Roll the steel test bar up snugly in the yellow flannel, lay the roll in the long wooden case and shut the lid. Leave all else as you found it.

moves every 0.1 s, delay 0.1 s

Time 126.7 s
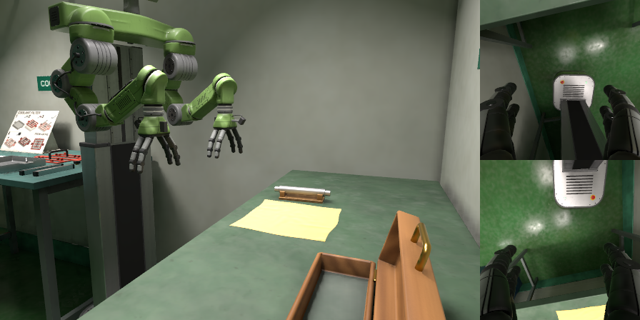C510 R434546502500600500558500581126t518426647i518574647m482574647r482426647e373511539 L485546568500600500442500419126t518574647i518426647m482426647r482574647e433512618

hold
B502499501
L499500500 B509495505
R500500500 L500500500 B518489509
B526483514
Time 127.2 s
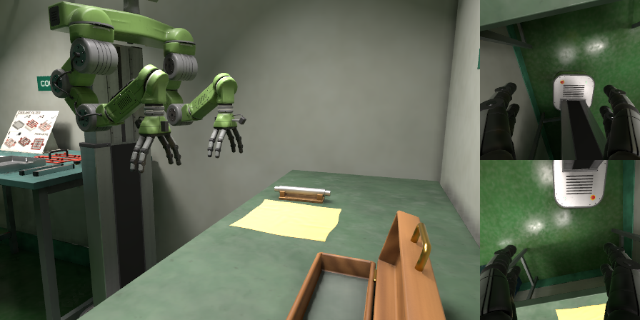C510 R436546501500600499557500582126t518426647i518574647m482574647r482426647e374511537 L485546568500600499443500418126t518574647i518426647m482426647r482574647e433512617

B534479518
B542474522
B549471524
B553468527
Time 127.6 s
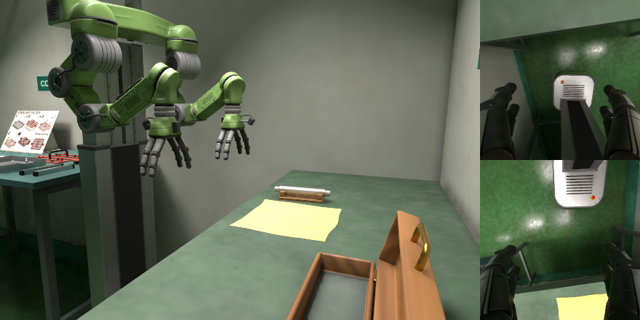C510 R448546486500600500553500585126t518426647i518574647m482574647r482426647e383511521 L494546556500600500447500415126t518574647i518426647m482426647r482574647e438512604

B557467529
B559465531
L500500500 B560464531
B559465531
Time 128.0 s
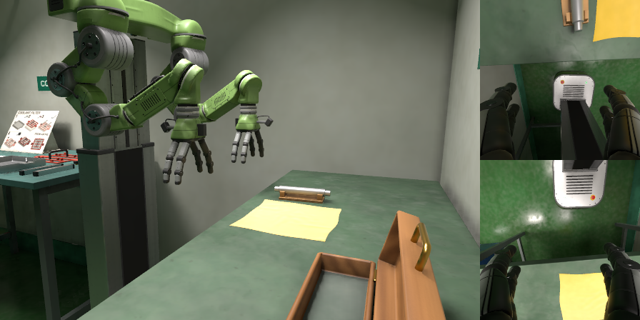C510 R469546465500600500545500589126t518426647i518574647m482574647r482426647e400511496 L508546539500600500455500411126t518574647i518426647m482426647r482574647e448512583

B558466530
B554468528
B549470526
B543474523
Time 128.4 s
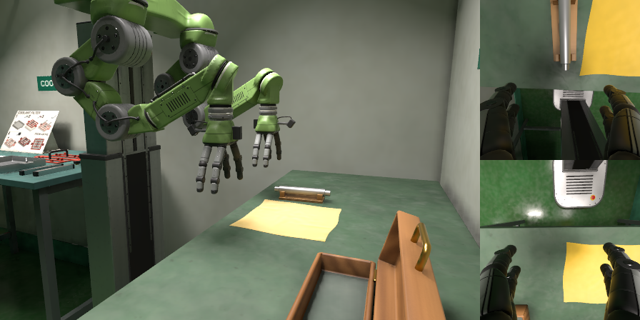C510 R491546447500600500537500593126t518426647i518574647m482574647r482426647e420511471 L524546524500600500463500407126t518574647i518426647m482426647r482574647e460511562

B536478519
B529482514
B521487510
B511493506
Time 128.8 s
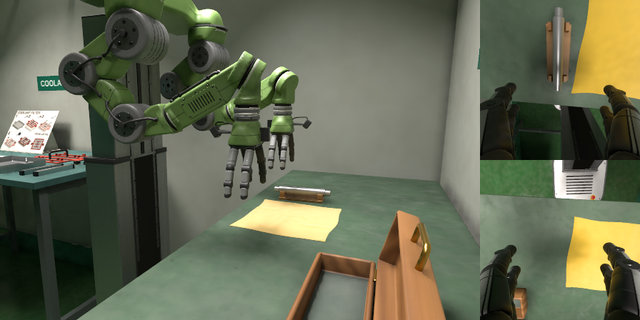C510 R505546437500600500532500595126t518426647i518574647m482574647r482426647e434511456 L534546515500600500468500405126t518574647i518426647m482426647r482574647e469511549

hold
hold
hold
hold
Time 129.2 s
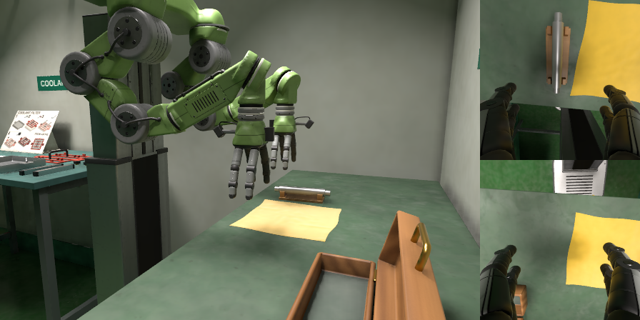C510 R506546436500600500532500595126t518426647i518574647m482574647r482426647e436511454 L535546515500600500468500405126t518574647i518426647m482426647r482574647e470511547

hold
hold
hold
hold
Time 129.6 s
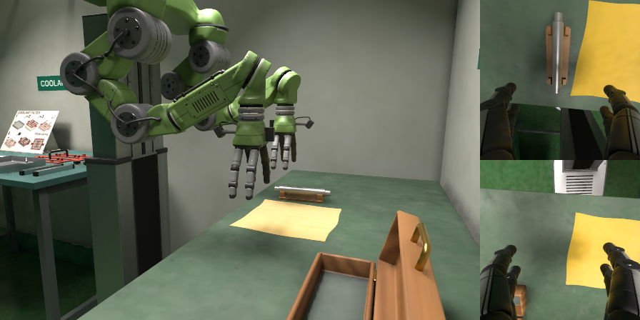C510 R506546436500600500532500595126t518426647i518574647m482574647r482426647e437511454 L535546515500600500468500405126t518574647i518426647m482426647r482574647e471511547

hold
R497500502500496500500t500502500i500498500m500498500r500502500 L501501501t500498500i500502500m500502500r500498500
R496502503500491500500t500508500i500492500m500492500r500508500 L504503500t500492500i500508500m500508500r500492500
R496504503500486500500t500512500i500488500m500488500r500512500 L506504499t500488500i500512500m500512500r500488500
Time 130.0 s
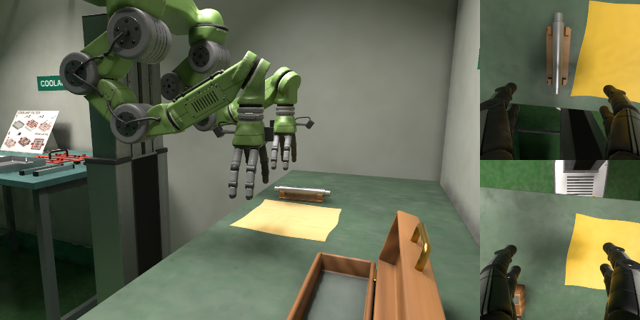C510 R506546437500600500528500596126t518427647i518572647m482572647r482428647e436511454 L535547515500600500468500405126t518573647i518427647m482427647r482573647e471512547

R495505504500483500500t500511500i500489500m500489500r500511500e494506501 L506504499t500489500i500511500m500511500r500489500
R493505505500481500500t500508499i500489499m500489499r500511499 L505504499t500492500i500511500m500511500r500489500
R493505505500480500500t500506500i500489500m500489500r500511500 L504504499t500494500i500511500m500511500r500489500
R493505505500480500500t500505500i500489500m500489500r500511500 L505504499t500495500i500511500m500511500r500489500
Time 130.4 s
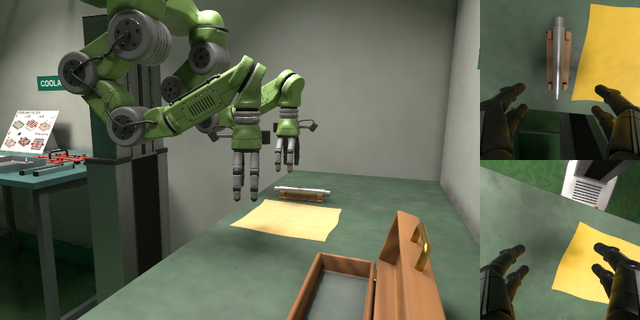C510 R504548438500600500502500600101t518441647i518558647m482558647r482442647e434513454 L538549514500600500468500405102t518559647i518442647m482442647r482558647e473513546

R493506506500480500500t500506500i500488500m500488500r500512500 L505505500t500495500i500511500m500511500r500489500
R493505506500480500500t500507500i500489500m500489500r500511500 L505504500t500493500i500511500m500511500r500489500
R493506505500480500500t500508500i500489500m500489500r500511500 L505504499t500492500i500511500m500511500r500489500
R493506505500480500500t500509500i500488500m500488500r500512500 L505504499t500491500i500512500m500512500r500488500
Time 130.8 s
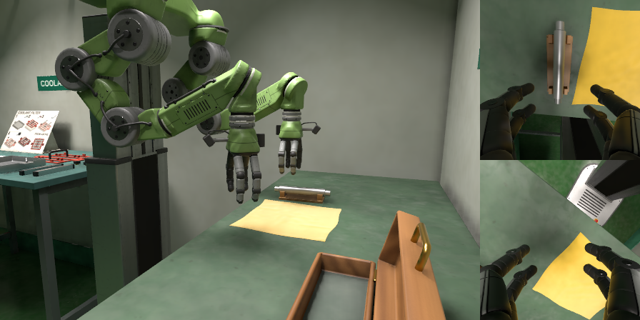C510 R501551440500600500473500596080t518448647i518544647m482544647r482456647e430513455 L540551514500600500468500405081t518552647i518455647m482455647r482545647e475515545

R493505505500480500500t500509500i500488500m500488500r500512500 L505504499t500491500i500512500m500512500r500488500
R493505505500480500500t500509500i500488500m500488500r500512500 L505504500500501500500t500491500i500505500m500505500r500495500
R493506505500480500500t500509500i500489500m500489500r500511500 L505504500t500492500i500505500m500505500r500495500e503498499
R493505505500480500500t500512500i500495500m500495500r500505500 L505504499t500490500
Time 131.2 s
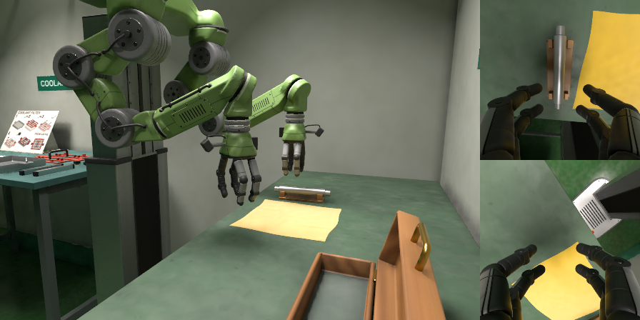C510 R498553442500600500445500584055t518459647i518531647m482531647r482469647e426514455 L543553514500600500468500405059t518541647i518466647m482466647r482534647e477516544

R493505505500481500500t500512500i500496500m500496500r500504500e494508500 L505503499t500495499i500511498m500511498r500489498e502499499
R493506505500480500500t500505500 L505504500t500498500i500501500m500501500r500499500
R493505505500480500500t500505499i500488497m500488497r500512497 L505504500t500497499i500503499m500503499r500497499
R493505505500481500500t500502500i500499500m500499500r500501500 L505504499t500498500i500496500m500496500r500504500
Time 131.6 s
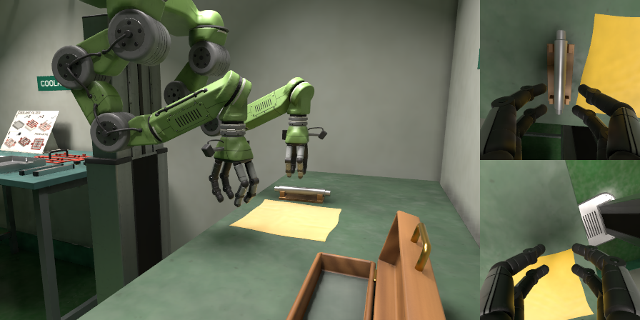C510 R495556444500600500423500564039t518470647i518526647m482526647r482474647e423517455 L545555513500600500468500405047t518535647i518471646m482471646r482529646e479516543

R494505505500482500500t500505499i500494499m500494499r500506499 L505504499i500497500m500497500r500503500
R495504505500485500500t500503500i500505501m500505501r500495501 L505504500
R496503503500489500500 L505503499
R497502501500494500500
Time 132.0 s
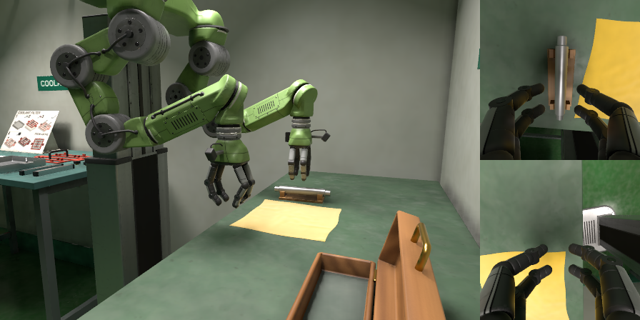C510 R493558446500600500411500545030t518475646i518521646m482521646r482479646e420518455 L547556513500600500468500405048t518532646i518469646m482469646r482531646e481517543

L500501500
hold
R500499501500500500500
hold
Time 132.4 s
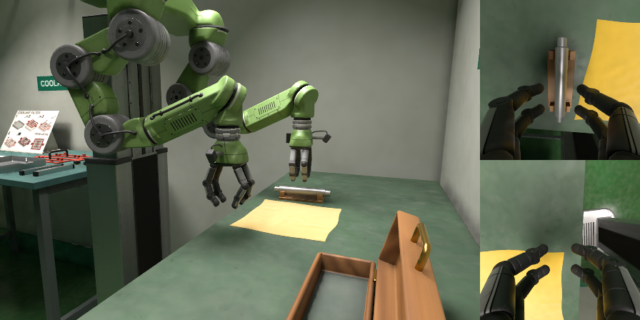C510 R493558446500600500409500541034t518475646i518525646m482525646r482475646e419518455 L548557513500600500468500405048t518532646i518468646m482468646r482532646e481518542

L500501500
R499500500 L501509499t500496499i500505499m500505499r500495499e498500501
L502518499t500498500i500502500m500502500r500498500e498502501
L501521499t500497500i500504500m500504500r500496500
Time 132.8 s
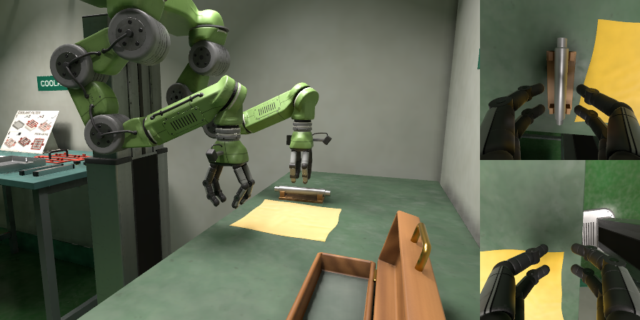C510 R493558447500600500409500540034t518475646i518525646m482525646r482475646e419518455 L549560512500600500468500405045t518531646i518470646m482470646r482530646e481518542

L500521499t500493499i500511498m500511498r500489498
L500518500t500496501i500504501m500504501r500496501
L500516500t500496501i500502501m500502501r500498501
L499509500t500494498i500509498m500509498r500491498
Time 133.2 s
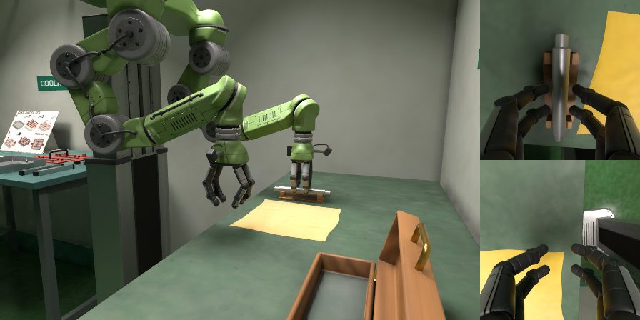C510 R493558447500600500409500540034t518475646i518525646m482525646r482475646e419518455 L549567512500600500468500405032t518525646i518477645m482477645r482523645e481521543

L499503500t500499500i500500501m500500501r500500501
Li500499500m500499500r500501500
Lt500500501i500500501m500497501r500501501
Lt500493500i500504500r500496500
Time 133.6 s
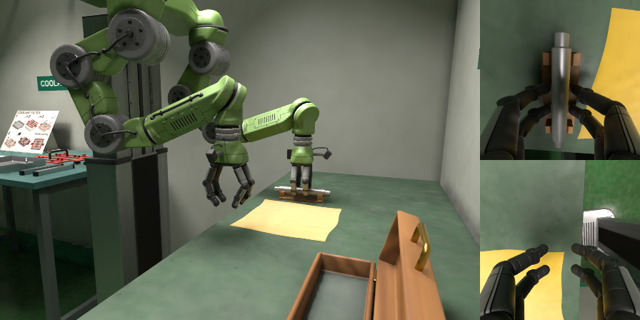C510 R493558447500600500409500540034t518475646i518525646m482525646r482475646e419518455 L549570512500600500468500405030t518524646i518477646m482477646r482523646e480522543

Lt500489500i500509500r500491500
Lt500498499i500504499m500506499r500496499
Lt500491496i500516494m500519494r500484494
Lt500482490i500529485m500531486r500473486
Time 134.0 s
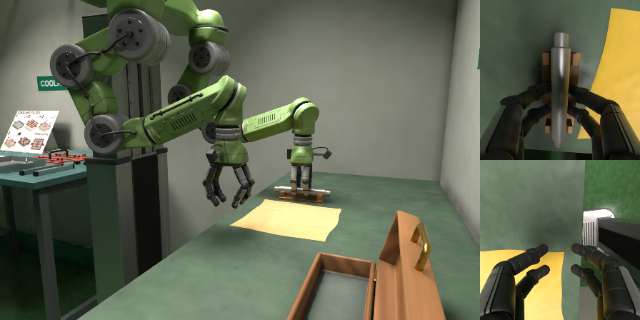C510 R493558447500600500409500540034t518475646i518525646m482525646r482475646e419518455 L549570512500600500468500405021t518518646i518481647m482479646r482518646e480522543

Lt500476488i500535480m500534482r500466481
Lt500477489i500533482m500532484r500467482
Lm500531484
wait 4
L499496501
hold
hold
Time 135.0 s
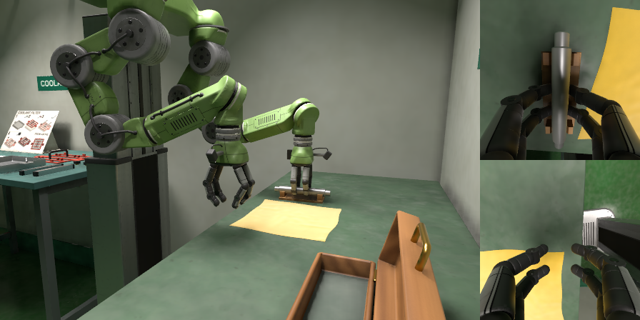C510 R493558447500600500409500540034t518475646i518525646m482525646r482475646e419518455 L549570512500600500468500405017t518517645i518483645m482483645r482517645e480522543

hold
L499491500
L499483500
L499476499
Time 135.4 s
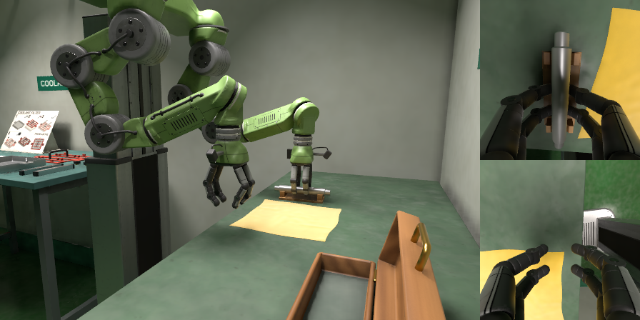C510 R493558447500600500409500540034t518475646i518525646m482525646r482475646e419518455 L549569512500600500468500405017t518517645i518483645m482483645r482517645e480522543

L498472498500499500500
L496474495500495500500
L494482492500491500500
L493489488500486500500
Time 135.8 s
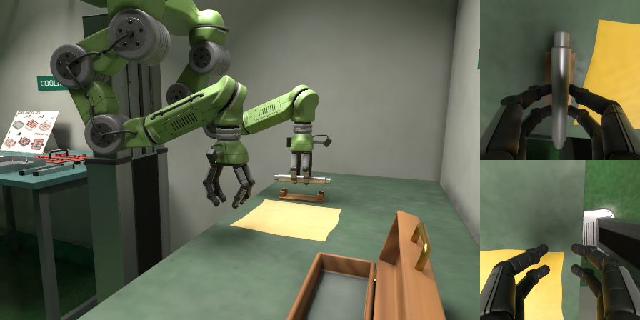C510 R493558447500600500409500540034t518475646i518525646m482525646r482475646e419518455 L548559511500600500470500404017t518517645i518483645m482483645r482517645e481517542

L491494484500483500500
L490496483500482500500
L489497483500482500500
L490497483500482500500e500499498
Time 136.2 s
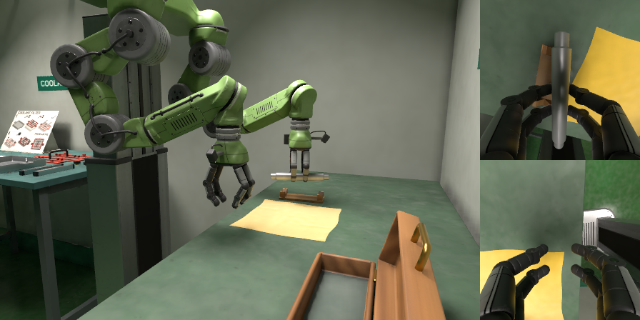C510 R493558447500600500409500540034t518475646i518525646m482525646r482475646e419518455 L545557505500600500493500400017t518517645i518483645m482483645r482517645e481517541

L490498483499482500500e500499497
L490498484499482500500e500499497
L490499484500483500500e500499497
L490499484500483500500e500498497
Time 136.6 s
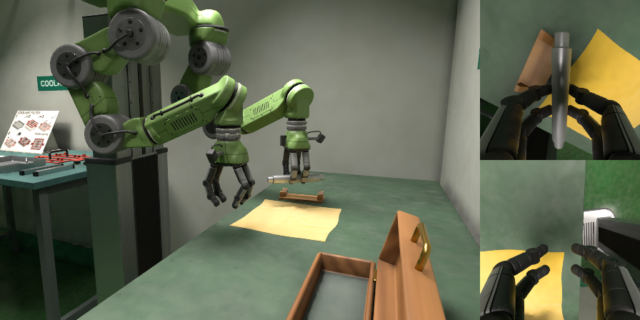C510 R493558447500600500409500540034t518475646i518525646m482525646r482475646e419518455 L541557498500600500520500402017t518517645i518483645m482483645r482517645e481518540

L490499484500482500500e500499497
L490500484500482500500e501501496
L490500483499482500500e501501496
L490500484499482500500e501500496
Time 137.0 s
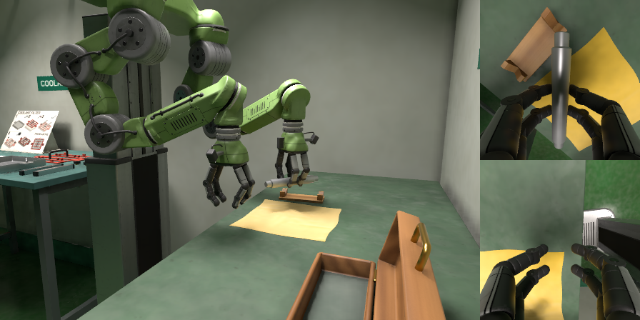C510 R493558447500600500409500540034t518475646i518525646m482525646r482475646e419518455 L537558491500600501545501411017t518517645i518483645m482483645r482517645e482518538

L490500484500482500500e501499495
L490501484500482500500e501499495
L490501484500482500500
L490501484499482500500
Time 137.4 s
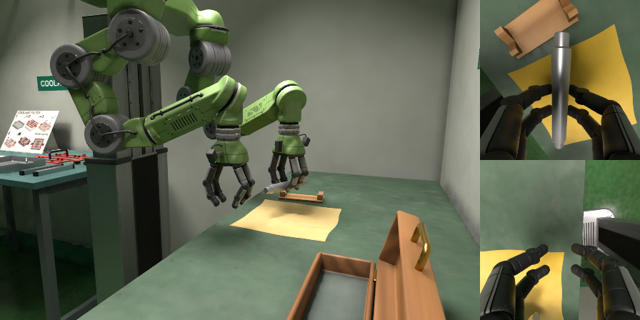C510 R493558447500600500409500540034t518475646i518525646m482525646r482475646e419518455 L534559484500600501567500426017t518517645i518483645m482483645r482517645e482518536

L490502484499483500500
L490502484500483500500e501500494
L490501484500483500500
L492500487499486500500
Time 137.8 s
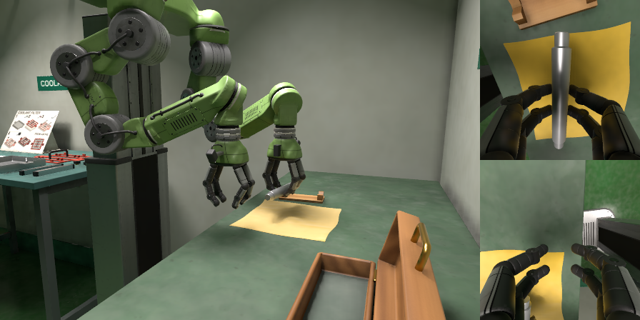C510 R493558446500600500409500540034t518475646i518525646m482525646r482475646e419518455 L530561476500600501584500445017t518517645i518483645m482483645r482517645e483520533

L494500491499490500500
L496499496500494500500
hold
hold
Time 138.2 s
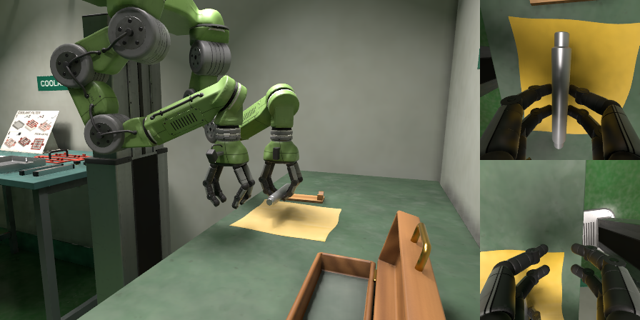C510 R493558446500600500409500540034t518475646i518525646m482525646r482475646e419518455 L527561472500600500591500459017t518517645i518483645m482483645r482517645e484521531

hold
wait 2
L499499501
hold
hold
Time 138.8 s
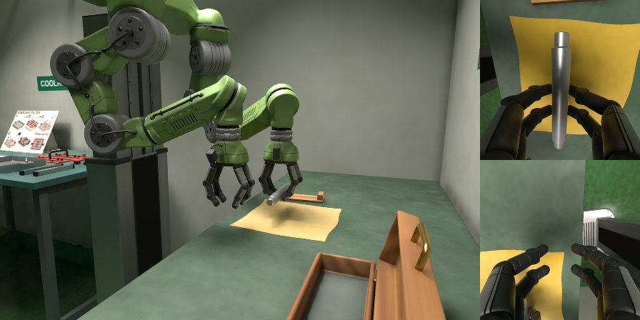C510 R493558446500600500409500540034t518475646i518525646m482525646r482475646e419517455 L527562472500600500591500460017t518517645i518483645m482483645r482517645e484521531

hold
L499508501
L499518500
L499520500
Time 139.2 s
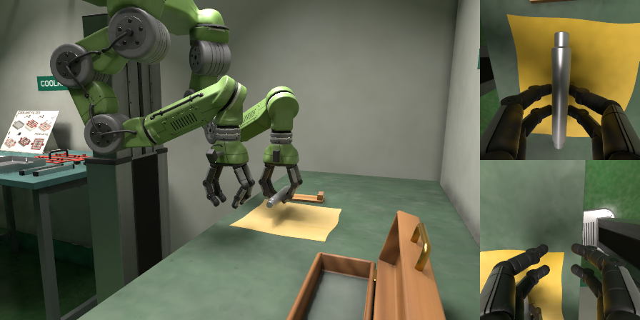C510 R493558446500600500409500540034t518475646i518525646m482525646r482475646e419517455 L527565472500600501591501460017t518517645i518483645m482483645r482517645e483522532

L500518500t500483493i500526488m500524489r500474488
L499515501t500494498i500509497m500509497r500491497
L499511501t500501500i500499500m500499500r500501500
L499505501t500501500i500499500m500499500r500501500
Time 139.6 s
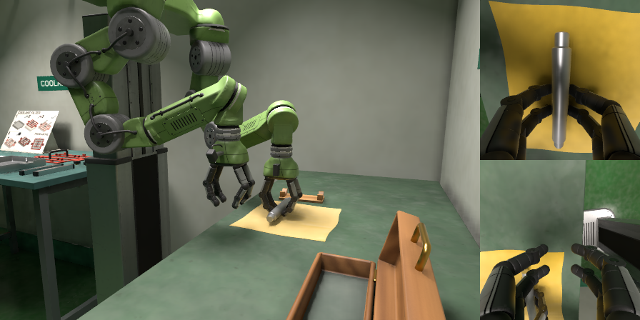C510 R493558446500600500409500540034t518475646i518525646m482525646r482475646e419518455 L527573472500600501591501460019t518518646i518483646m482483645r482518646e483526532

Lt500501500i500499500m500499500r500501500
Lt500502500i500498500m500499500r500502500
Lt500503500i500496500m500497500r500504500
Lt500503500i500496500r500504500
